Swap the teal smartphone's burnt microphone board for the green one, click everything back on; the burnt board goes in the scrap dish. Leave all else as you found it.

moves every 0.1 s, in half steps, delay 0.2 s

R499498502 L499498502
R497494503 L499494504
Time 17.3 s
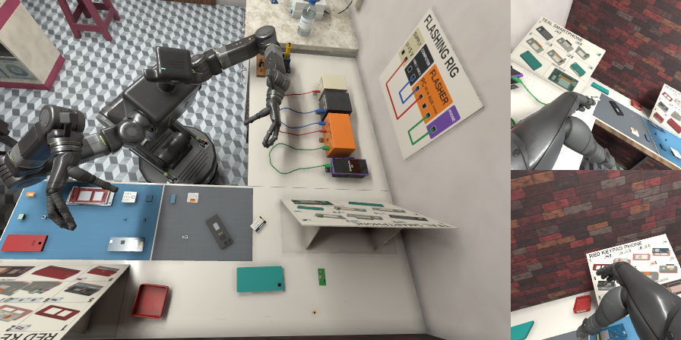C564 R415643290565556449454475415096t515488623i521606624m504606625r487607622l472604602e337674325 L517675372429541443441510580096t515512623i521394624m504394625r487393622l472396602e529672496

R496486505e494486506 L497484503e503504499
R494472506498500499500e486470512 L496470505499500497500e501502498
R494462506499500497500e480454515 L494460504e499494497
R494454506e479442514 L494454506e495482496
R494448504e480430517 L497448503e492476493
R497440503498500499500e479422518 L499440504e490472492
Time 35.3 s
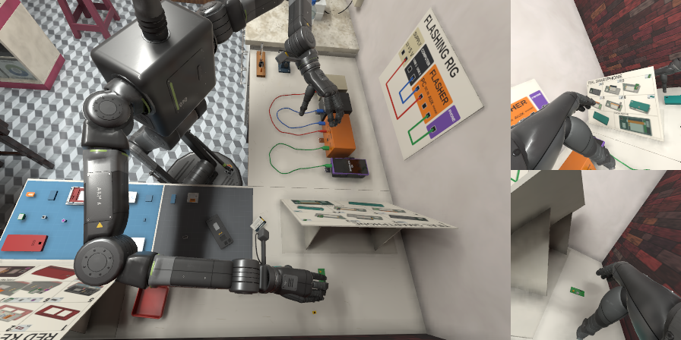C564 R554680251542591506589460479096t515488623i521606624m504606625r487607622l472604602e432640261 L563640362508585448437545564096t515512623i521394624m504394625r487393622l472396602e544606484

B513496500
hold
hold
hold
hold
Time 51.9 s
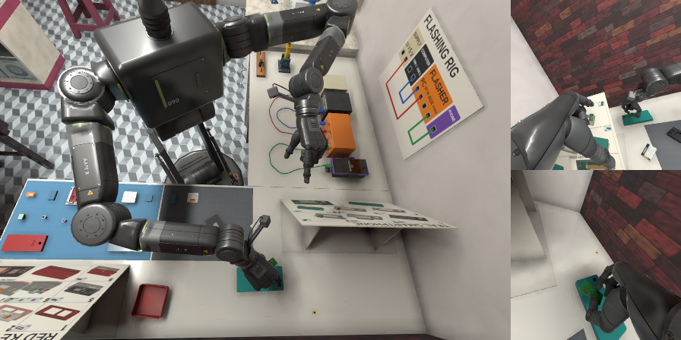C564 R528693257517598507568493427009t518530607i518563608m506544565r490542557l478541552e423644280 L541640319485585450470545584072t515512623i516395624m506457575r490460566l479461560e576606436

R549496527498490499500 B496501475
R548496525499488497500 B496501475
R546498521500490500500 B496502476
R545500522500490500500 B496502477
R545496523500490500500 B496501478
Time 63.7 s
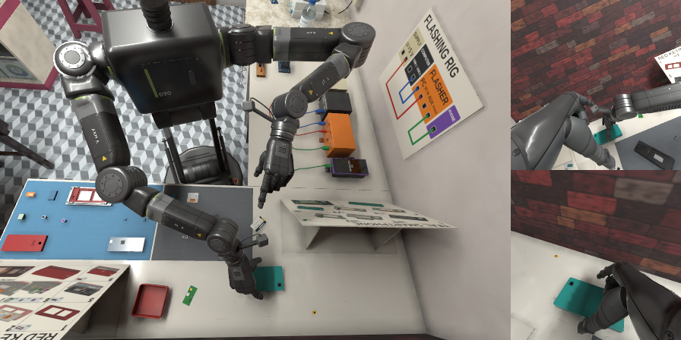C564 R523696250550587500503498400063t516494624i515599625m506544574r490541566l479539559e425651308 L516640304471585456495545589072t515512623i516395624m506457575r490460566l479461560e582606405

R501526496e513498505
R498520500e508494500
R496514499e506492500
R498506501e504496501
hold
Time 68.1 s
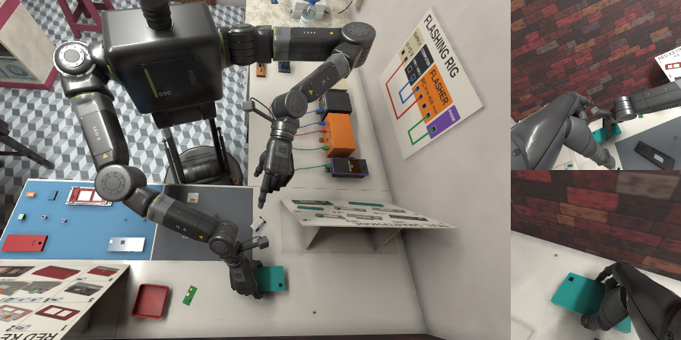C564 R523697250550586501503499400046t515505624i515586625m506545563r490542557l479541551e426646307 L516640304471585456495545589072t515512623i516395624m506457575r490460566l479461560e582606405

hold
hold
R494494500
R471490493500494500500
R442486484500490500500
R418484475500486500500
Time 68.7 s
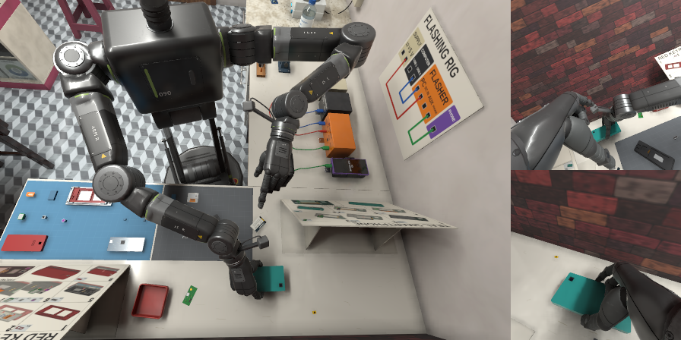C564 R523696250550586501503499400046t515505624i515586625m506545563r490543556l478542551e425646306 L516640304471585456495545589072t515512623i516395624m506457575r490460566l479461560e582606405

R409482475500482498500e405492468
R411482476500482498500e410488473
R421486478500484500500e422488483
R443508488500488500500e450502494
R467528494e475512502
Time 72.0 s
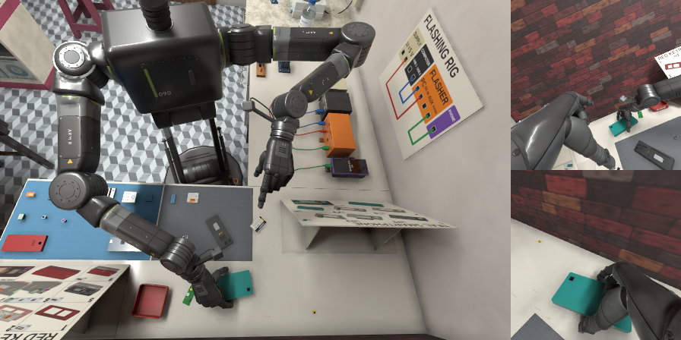C564 R498703244550586509520499402060t515496624i515598625m506544574r490539565l479538559e400649302 L516640304471585456495545589072t515512623i516395624m506457575r490460566l479461560e582606405

R455484489500500502500t500499500 L477554426514496512500t500497501i500503501
R451490488 L475562418516496512500
R451492490 L476566416516496512500i499501500
R453492490e462488497 L476566414516496512500e468512404
R457492491500500502500 L478566414516496512500e462514404
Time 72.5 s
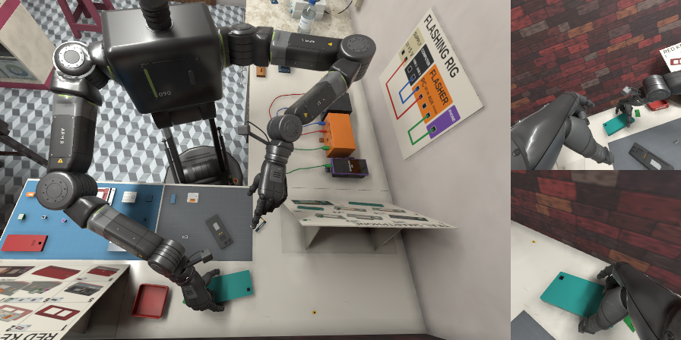C564 R490700242549587509520499402061t515495624i515599625m506544574r490540566l479539559e393648301 L512650291467587463491536593063t515506625i516400626m506457575r490460566l479461560e579607389

R467492494 L476564416514494512500e455512406
L478568414514494512500e452522410
L478566414514494512500e446520412
L480568415516496512500
L478564414516496512500
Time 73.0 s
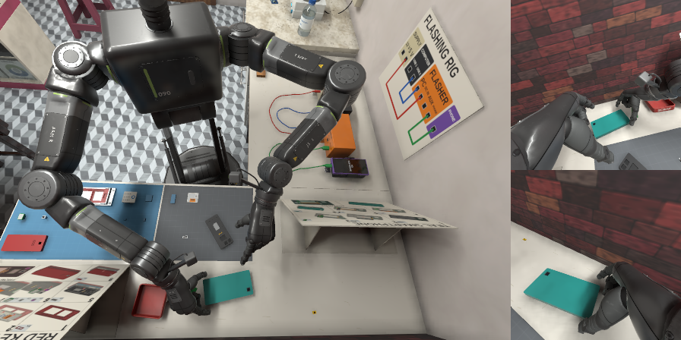C564 R481699240548587508519499402061t515495624i515599625m506544574r490540566l479539559e386646301 L505667271459587474485522596062t515506625i515400625m506457575r490460566l479461560e569610367

L479566419516496512500
L480560423514494512500
L484552430512494509500
R500498502 L489548446508496508500
L494546466505498505500
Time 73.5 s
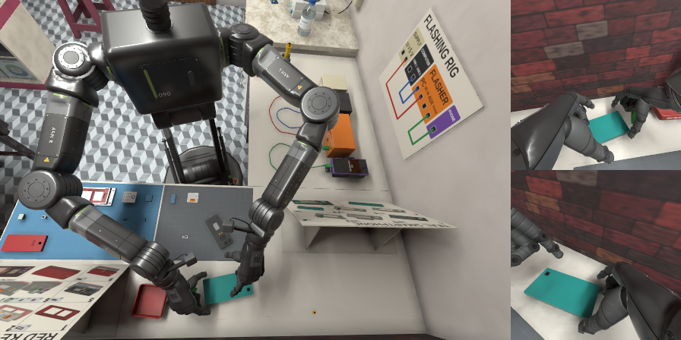C564 R481699240548587509520499402061t515495624i515599625m506544574r490540566l479539559e386646301 L499683251451586485481507598062t515506625i515400625m506457575r490460566l479461560e551615348

L498536483
hold
L500502500
hold
hold
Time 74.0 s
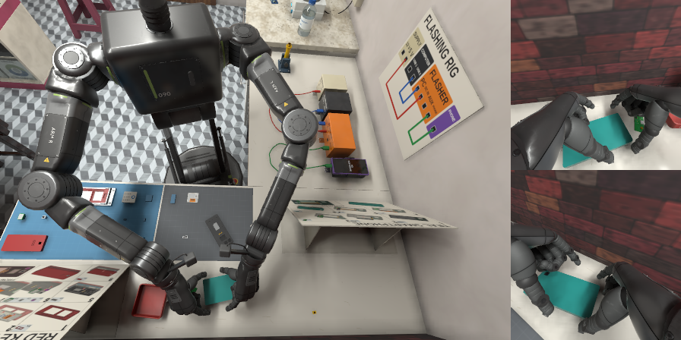C564 R481699240548587509520499402061t515495624i515599625m506544574r490540566l479539559e386646301 L496693243448585488479501598062t515506625i515400625m506457575r490460566l479461560e543627342

hold
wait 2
R503498503
hold
hold
R499496504
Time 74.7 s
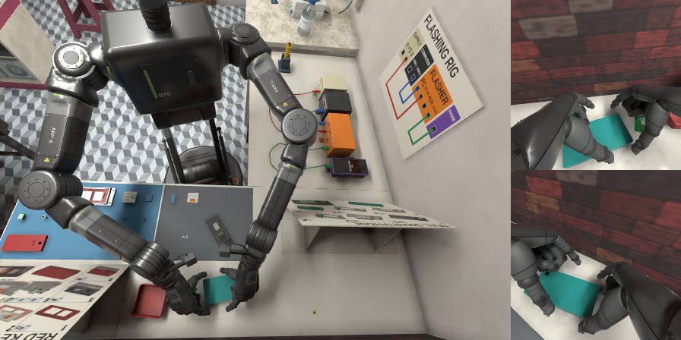C564 R482699240548587509520499402061t515495624i515599625m506544574r490540566l479539559e386646301 L496693243448585488479501598062t515506625i515400625m506457575r490460566l479461560e543627342

hold
R500498502 L497498503
R498506501 L487502501
R497516503 L476506498
R497518505 L468510494
R499514504 L468512494
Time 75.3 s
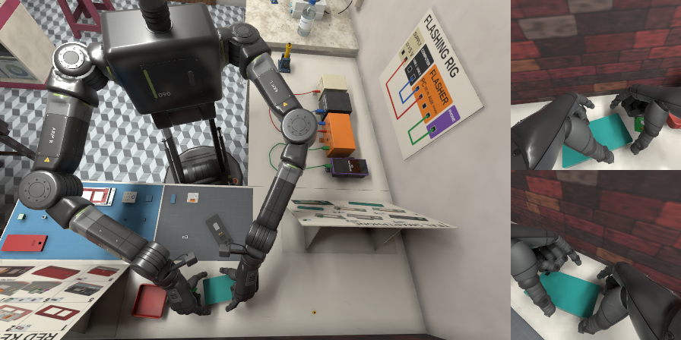C564 R482700240548587509520499402061t515495624i515599625m506544574r490540566l479539559e386647301 L495694243448585488479501598062t515506625i515400625m506457575r490460566l479461560e541627341

R500506502 L474518498
L480524499
L489528501
L496528501e484520496
Rt499501500 L499524504e488518497
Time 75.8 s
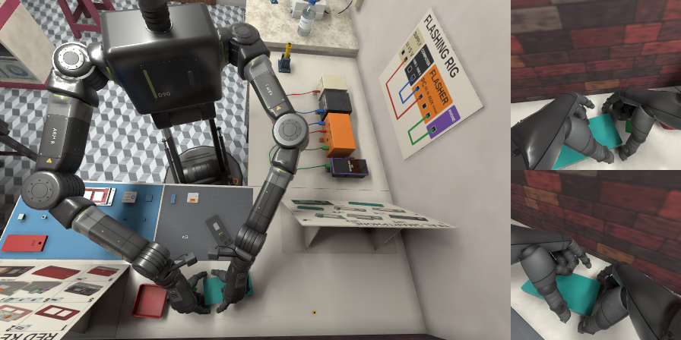C564 R481703240548587509520499402062t516495624i515599625m506544574r490540566l479539559e386648302 L489698242449585488479501598062t515506625i515400625m506457575r490460566l479461560e537629340

L500518502e490516498
Le494512499
hold
L501498504
R501500502
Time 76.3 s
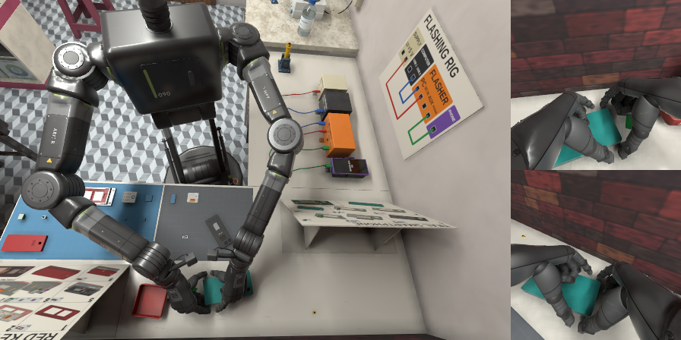C564 R481703240548587509520499402061t515495624i515599625m506544574r490540566l479539559e387648302 L488703241448585488479501598062t516506625i515400625m506457575r490460566l479461560e535633339

hold
Lt499500499
L500502502
hold
Rt498501500
L499502504
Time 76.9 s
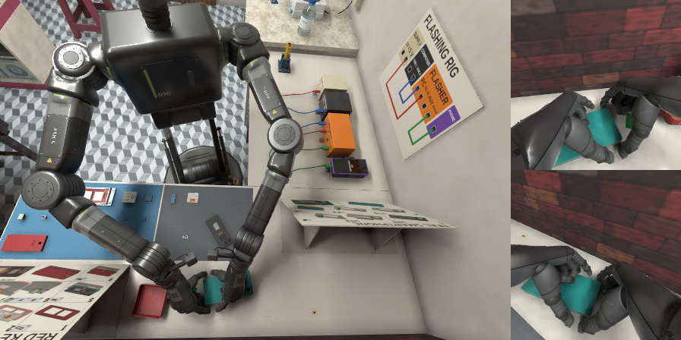C564 R481703240548587509520499402061t515495624i515599625m506544574r490540566l479539559e387648302 L488703241448585488479501598063t516506624i515400625m506457575r490460566l479461560e535633339

Lt498499500
hold
Rt499504500i500497500
R500498502t500506500i500495500 L500496502
R500494502 L500492502t497498501
Rt500507501i500496500 L500490502
Rt499507500i500495500 Lt500499500
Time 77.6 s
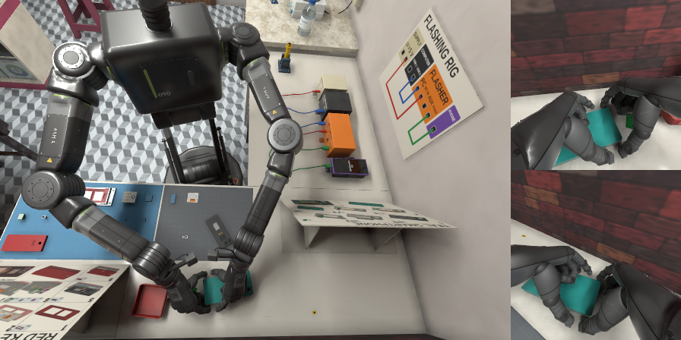C564 R481703240548587509520499402057t515497624i515595625m506544574r490540566l479539559e387648302 L488703241448585488479501598063t515506624i515400625m506457575r490460566l479461560e534633339

R501496502t500506500i500495500 Lt501500500
Ri500495500
Rt500501500i500495500 Lt501501500
Rt500511500i500490500m500500499r500500499l500501499
Rt501523499i502479499m500500497r500500497l500501498
Rt502534496i503470497l501500497
Rm500500497r500500497l501501497
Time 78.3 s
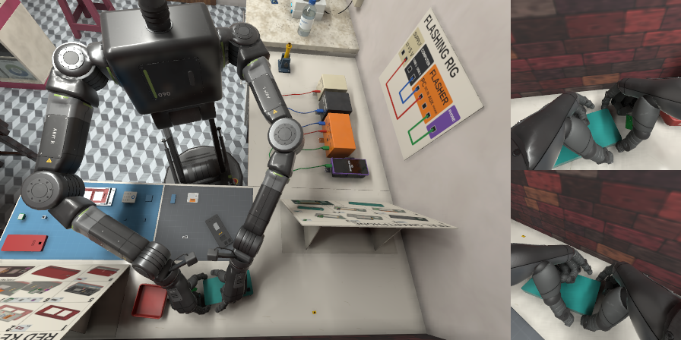C564 R481702240548587509520499402047t515504624i515588625m506544574r490540566l479539559e386648302 L488702241448585488479501598062t515505624i515400625m506457575r490460566l479461560e535632339

Rt502533495i502468495m500500497r500500497
Rm500500497r500500497l500500498
Rm500500497r500500497l500500498 L499496506
hold
Rm500500497r500501497l500501498
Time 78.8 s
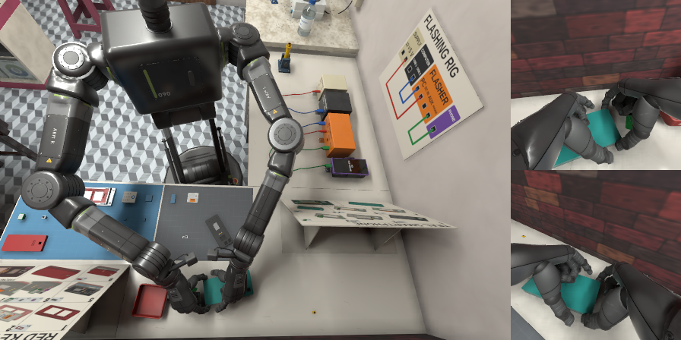C564 R481702240548587509520499402044t515507625i515587625m506544569r490540561l479540555e386648302 L488702241448585488479501598062t515505624i515400625m506457575r490460566l479461560e535632339

hold
hold
R500494502m500500497r500501498l500501498 L501494504
R500488502 L501492504
R500484502 L501492502
R501482502m500501499r499501499
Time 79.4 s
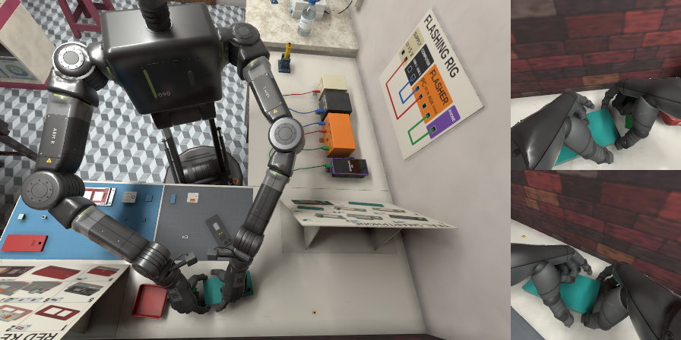C564 R481702240548587509520499402044t515507625i515587625m506544564r490541557l478541552e386648302 L488702242448585488479501598062t515505624i515400625m506457575r490460566l479461560e535632339

R501484502
R501484502
L499496504
hold
hold
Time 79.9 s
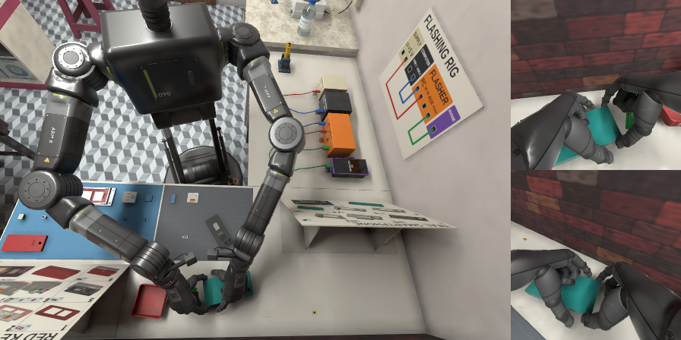C564 R481699240548587509520499402044t515507625i515587625m506545563r490542556l478542551e386647301 L488702241448585488479501598062t515505624i515400625m506457575r490460566l479461560e535632339

hold
Lt500497500i500504500
Lt500495500i500506500
hold
R499496504 Lt500496500i500505500
Lt500495500i500505500
Li500506500
Lt500496500i500505500
Lt500496500i500506500
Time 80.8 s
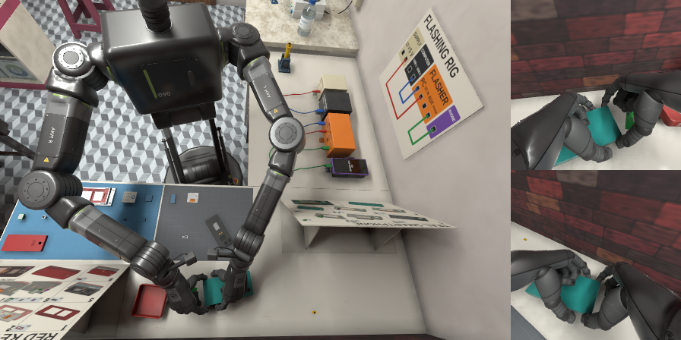C564 R481699240548587509520499402044t515507625i515587625m506545563r490542556l478542551e386646301 L488701241448585488479501598052t515499624i515409625m506457575r490460566l479461560e535631339

Lt500499500i500502500
Lt501482500i502518500m500500498r500500498l500499498
Rt501532495r500501500 Lt502465496i503535495m500500497r500500497l500500497
Lt503452490i505546488m500500497l501500497
Lm500500497r500500497l501500497
Lt503453489i504546487m500500497r500500497
L499496504500502500500m500500497l501500498
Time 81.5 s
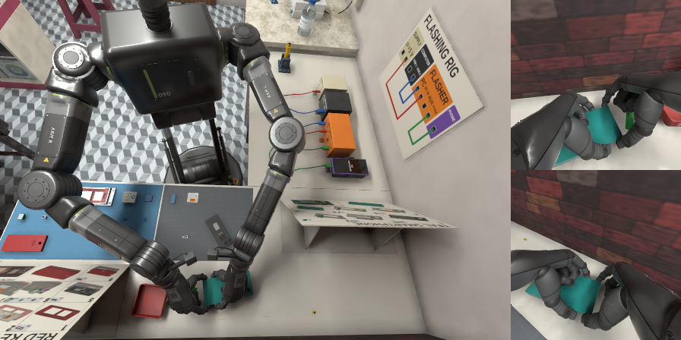C564 R481699240548587509519499402044t515507625i514587625m506545563r490543556l478542551e386646301 L488701241448585488479501598044t515494625i517414626m506457572r490460563l479461557e535631339

L499498504m500500497r500500497l500500498
R500496502
Lm500500497r500499497l500500498
hold
Lm500500497r500499498l500499498
hold
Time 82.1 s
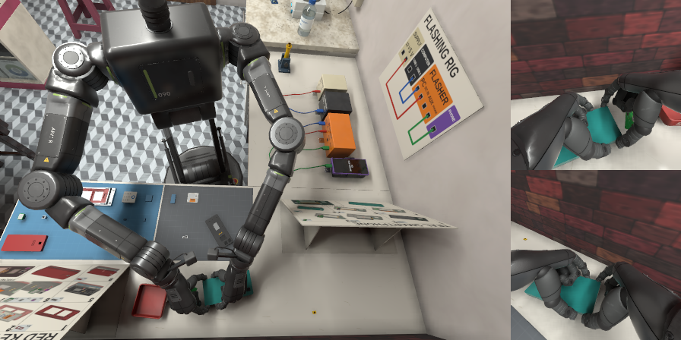C564 R481699240548587509520499402044t514507625i515587625m506545563r490543556l478542551e386646301 L488701241448585488479501598044t515494625i514414625m506457566r490460559l479461553e535632339

hold
Lt501476497i503525497
Lt499500500i500501500m500500501r500500501l500501501
Lt500501500i500499500
Lt500501500i500498500
Lt500501500i500498500
Li499498500
Lt500507500i500491500m500500504r500500502l501500502
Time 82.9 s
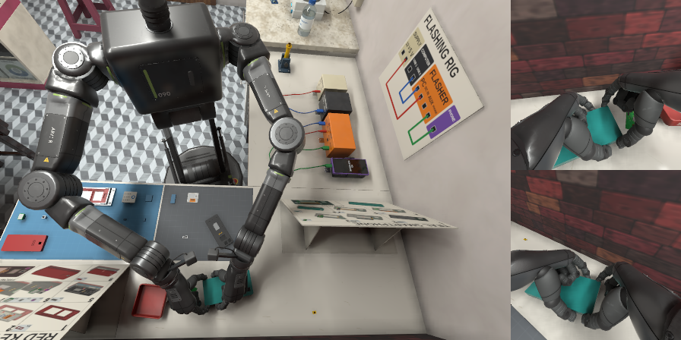C564 R481699240548587509520499402044t514507625i515587625m506545563r490543556l478542551e386646301 L489702241448585488479501598049t515497625i514411625m506457565r490459558l478461553e535632339

Lt500509500i501489500m500500506r500502503l501500503
Li501492500m500500506r500501506
Lt500503500m500500505
L499496504l500500502
Lm500500502r500500502
Lr500500502l500500502
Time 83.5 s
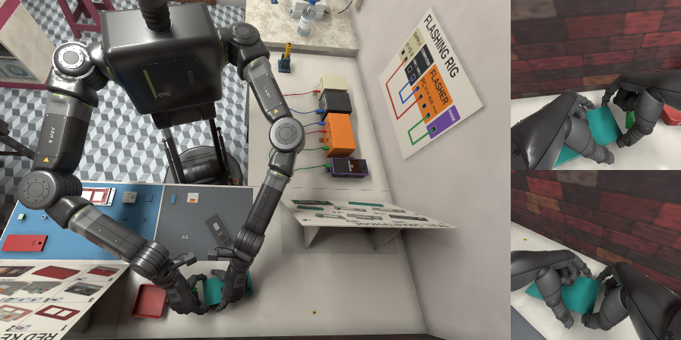C564 R481699240548587509520499402044t514507625i515587625m506545563r490543556l478542551e386646301 L488702242448585488479501598063t515506625i515400625m506457573r490460564l479461556e535632339

Lm500500501l500500502
Lr500499501
Ll500500502
hold
L499498504
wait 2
Lt500496500i501505500
hold
Li500504500
Lt500497500i500504500
Lt500496500i500505500
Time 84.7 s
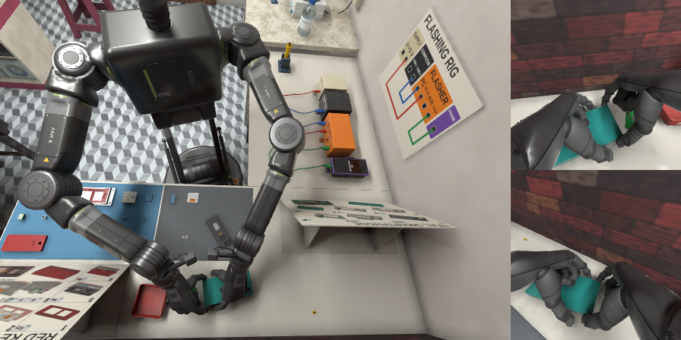C564 R481699240548587509520499402044t514507625i515587625m506545563r490543556l478542551e386646301 L488702242448585488479501598056t515502625i515406626m506457574r490460566l478461560e535632339

hold
Lt500497500i500504500
Lt500497500i500504500
Lt500497500i500505500
Lt500497500i500499500
Lt500501500i500501500
Lt500484500i501517500m500500499r500500498l501500498
Lt502467496i503536494m500500497r500500497
Lt503453490i504547488l501500497
Lm500500497r500500497l501500497
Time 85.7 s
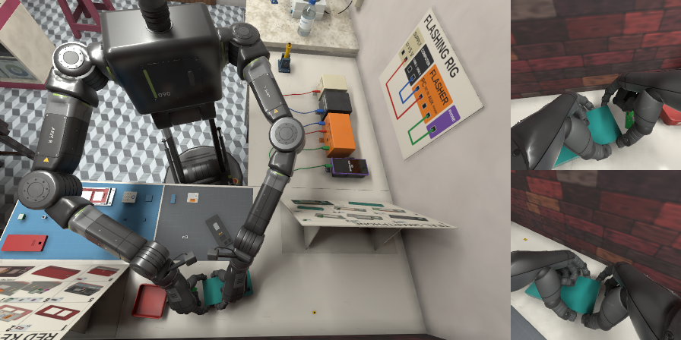C564 R481699240548587509520499402044t514507624i515587625m506545563r490543556l478542551e386646301 L488702242448585488479501598045t515495625i515413626m506457574r490460565l479461559e535632339

Lt503453489i506546487m500500497r500500497
Rt504532495 Lm500500497l500500498
Lm500500497r500500497l500500498
hold
Lt501456489i498548486m500500497r499500497l500499498
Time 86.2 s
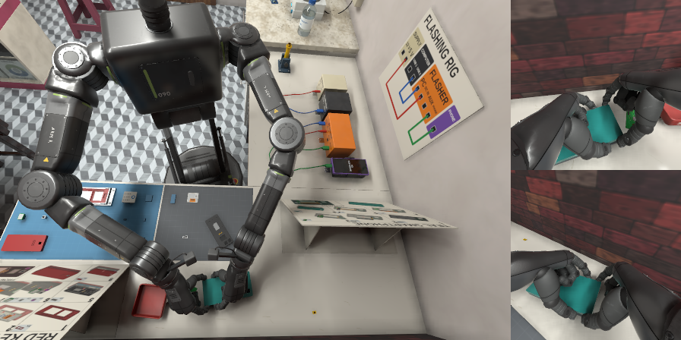C564 R481699240548587508519499402044t515507625i514587625m506545563r490543556l478542551e386646301 L489702242448585488479501598043t517492625i521413626m506457569r491460561l479461555e536632339

hold
Lt503456489i497549486m500500497r500499498l500499498
L495496503
Rt500533495
Lt505456489m500499499r499499499l500499499
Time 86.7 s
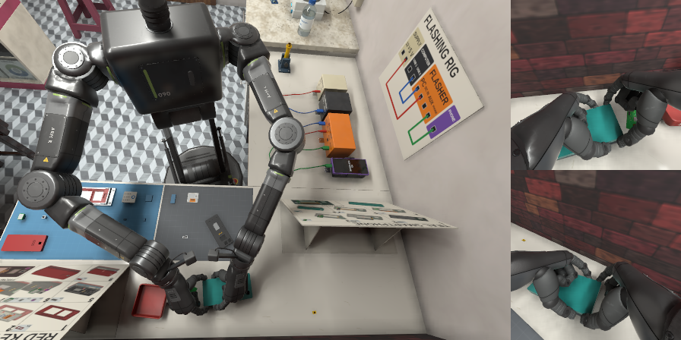C564 R481699240548587507519498402045t516506625i514586625m506545563r490543556l478542551e385647301 L489702242448585489478500598043t516492625i522412626m506457565r490459558l479460552e535632339

hold
Lt504466494i499540492r500499499
R501500504 L499500504t501488500i499513500r501500500
R501502504 Lt499500500i501499500m500501501r501501501l500501501
R501504502 L500504502t499500500i502498500
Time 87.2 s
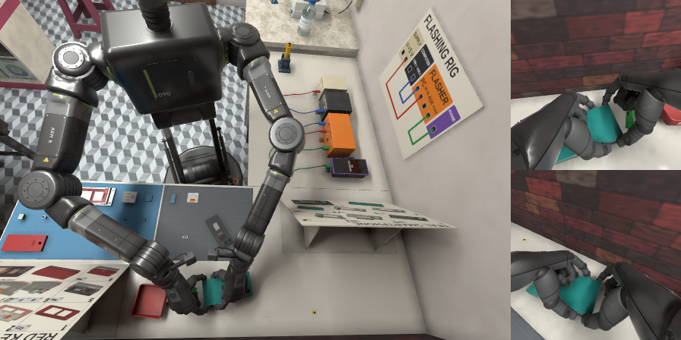C564 R481699240548587508519499402045t514506625i514587625m506545563r490543556l478542551e386646301 L488702242448585488479501598044t517493625i518413626m506456563r490458557l478459551e535632339

R501502502 Lt499500500i502497500
Lt500501500i501498500
L499498504t500505499i500494500m500500501r500500501l501500501
Lt500512499i498490500m500500505r499500504l501501504
Lt500512499i497490499m500500506r499501504
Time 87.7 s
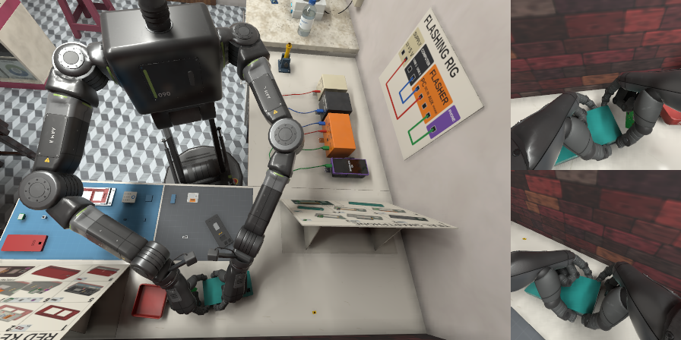C564 R481700240548587508519499402045t514506625i514587625m506545563r490543556l478542551e386647302 L488703241448585488479501598049t516496625i520409626m506457564r491459558l478460552e535633339

Lt499507500i496496500m500500506r500502503l500501502
Lt499500501i497501500m500500505r500501503l500500502
Lm500500504
Lt500495501i499504501r500499504l500500504
Lt501483502i500515502m500499499r500499501l500500501
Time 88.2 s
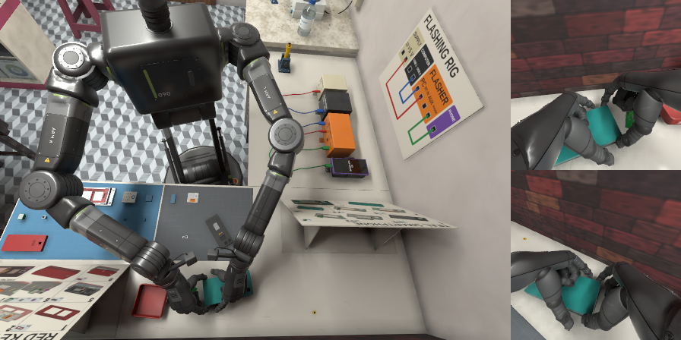C564 R481700240548587509519499402045t514506625i515587625m506545563r490543556l478542551e386647302 L488703242448585488479501598064t515507624i516400625m506457572r490461563l479461556e535633339

Lt501498500i500502500m500499501r500499502l500500502
Lt500489501i500513501m500500499r500499499l501500500
Lt500486501i501515500m500500497r500500497l501500497
Lt500485500i501516500l501500497
Lt500509498i500489498m500500502r500500502l500500501
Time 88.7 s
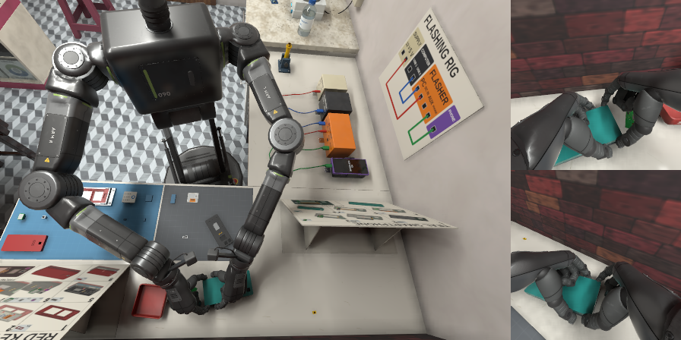C564 R481700240548587509519499402045t514506625i515587625m506545563r490543556l478542551e386647302 L488703242448585488479501598048t515496626i515411627m506456573r490460565l479461559e535633339

Lt500512497i500486497r500500502l500500502
Lt499513497i499485497
Lt500505499i500495499r500500501l500500501
Lt500499501i500502501
L501494504t500497501
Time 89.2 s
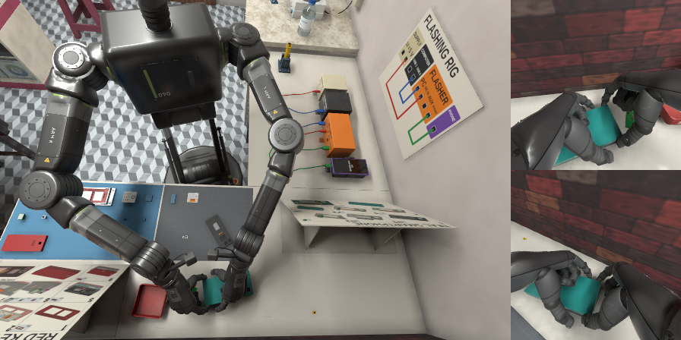C564 R481700240548587509519499402045t514506625i515587625m506545563r490543556l478542551e386647302 L488703242448585488479501598064t515506624i515399624m506456574r490460565l479461559e535633339

L507474506
L514450510498500500500
L525438531493504496500e545432517
L533444558488508491500e566428535
R499484504 L536464579486512490500e583460556
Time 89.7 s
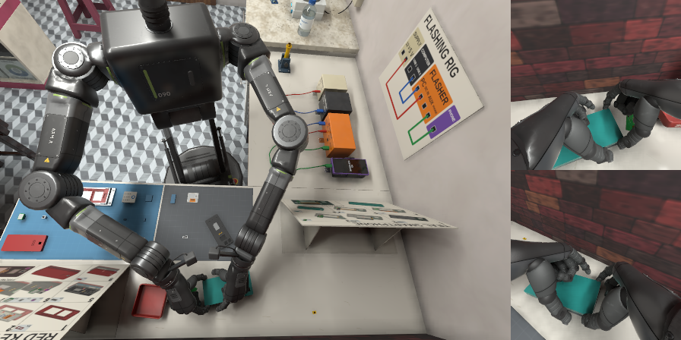C564 R481700240548587509520499402045t514506625i515587625m506545563r490543556l478542551e386647302 L490697242449585488479502598060t515504624i515402626m506456574r490460566l479461559e537630340

R499470504 L532482586484514490500e591514572
R492464506 L532496588484514490500e589542582
R469466517500504500500 L535496591481514487500e583546591
R440472533500508498500 L535494591479516486500
R414482547500510498500 L530494586479516486500
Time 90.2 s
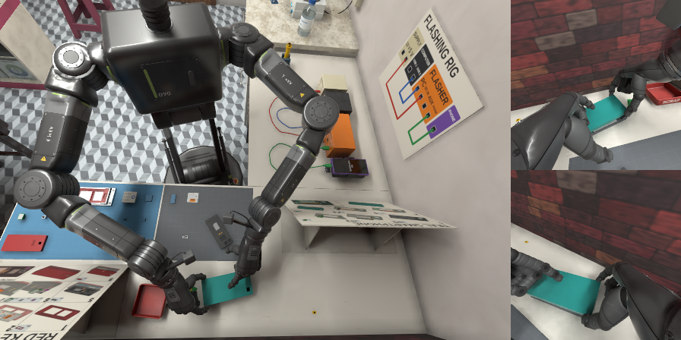C564 R481695241548587508519499402045t514506625i515587625m506545563r490543556l478542551e385645301 L499691259454587481489516598059t515504624i515402626m506456574r490460566l479461559e557625352

R400498555500512498500 L524500570484514490500
R395502558501512496500e390498537 L517510548489508493500
R395504556501512496500 L510514527
R402504554503510497500 L503512513500502500500
R409502550502510499500
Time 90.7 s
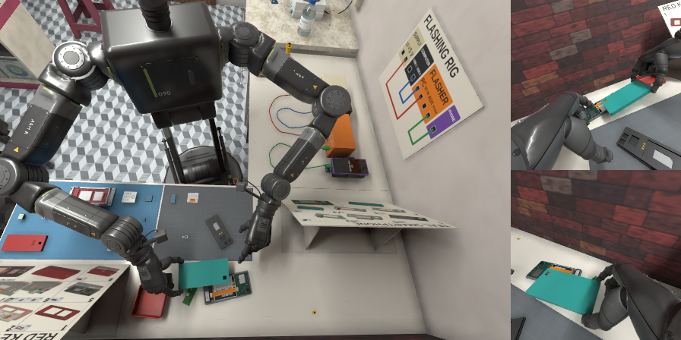C564 R458693254551586503509498400045t514506624i515587625m506545563r490543556l478542551e358644310 L507692275459587473501530595059t515504624i515402626m506456574r490460566l479461559e571634372

R419502546500510498500 L501500502
R428504540500508498500
R439512536500508498500
R452518527
R471528517
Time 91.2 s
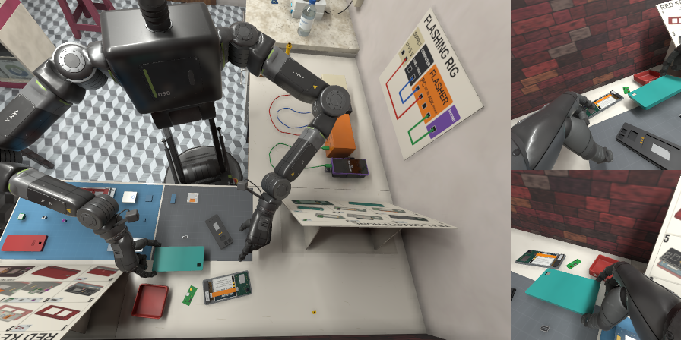C564 R440694264552585500501499400045t514506624i515587625m506545563r490543556l478542551e344643319 L507693276459587473501530595059t515504624i515402626m506456574r490460566l479461559e571634372

R485532509
R497530505
R500522502t503533495i503469496
R501510502500502500500
hold
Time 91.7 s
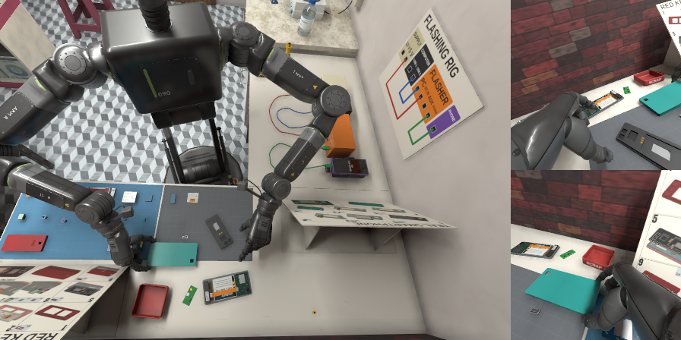C564 R435701268552585499500499400045t514506624i515587625m506545563r490543556l478542551e339644324 L507693276459587473501530595059t515504624i515402626m506456574r490460566l479461559e571634372

hold
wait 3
L500498500
hold
hold
hold
